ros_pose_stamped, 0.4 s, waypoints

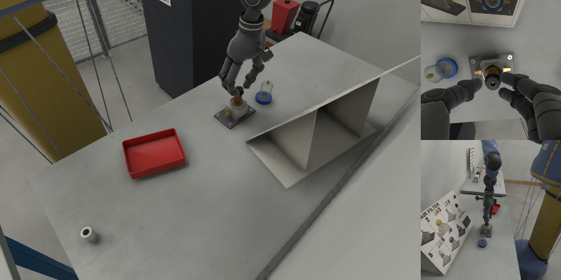R 662 200 122, 0 1 -100, -47 -88 0, 29, tips 0 -27 177, 15 25 178, -15 25 178. Camera 854 -370 590, -28 56 -78, 87 49 4
pose: {position: {x: 0.6615, y: 0.2000, z: 0.1221}, orientation: {x: -0.970, y: 0.242, z: 0.003, w: 0.003}}
gripper: {position: 0.0293}
thumb: {thumb_x: 0.0000, thumb_y: -0.0266, thumb_z: 0.1769}
index: {index_x: 0.0152, index_y: 0.0254, index_z: 0.1779}
middle: {middle_x: -0.0152, middle_y: 0.0251, middle_z: 0.1780}

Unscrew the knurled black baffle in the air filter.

pose: {position: {x: 0.6639, y: 0.1980, z: 0.1224}, orientation: {x: -0.790, y: 0.613, z: 0.002, w: 0.000}}
gripper: {position: 0.0291}
thumb: {thumb_x: 0.0000, thumb_y: -0.0265, thumb_z: 0.1769}
index: {index_x: 0.0152, index_y: 0.0260, index_z: 0.1776}
middle: {middle_x: -0.0152, middle_y: 0.0251, middle_z: 0.1786}
